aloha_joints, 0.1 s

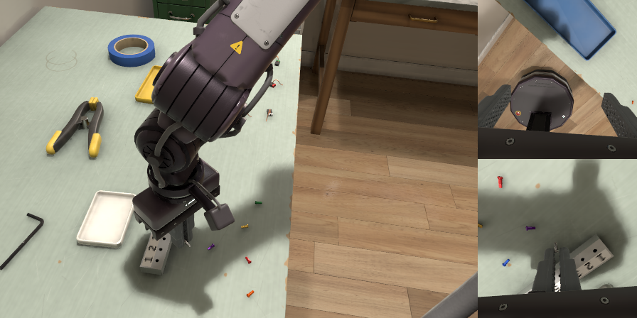R joints -37 137 0 100 -38 27 -156, 460 -442 33, 0 -1 -100, 96 28 0, 6. L joints 130 -15 -122 58 -75 55 160, 522 -84 228, 0 0 -100, 0 -100 0, 110. Torso joints 654. Camera 569 -122 545, -37 -59 -72, -87 49 5
[2.265, -0.264, -2.138, 1.021, -1.306, 0.951, 2.784, 1.00, -0.644, 2.399, -0.006, 1.745, -0.661, 0.478, -2.721, 0.05, 0.654]

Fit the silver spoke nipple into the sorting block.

[2.265, -0.267, -2.140, 1.017, -1.306, 0.954, 2.783, 1.00, -0.629, 2.350, 0.072, 1.753, -0.812, 0.432, -2.447, 0.06, 0.654]
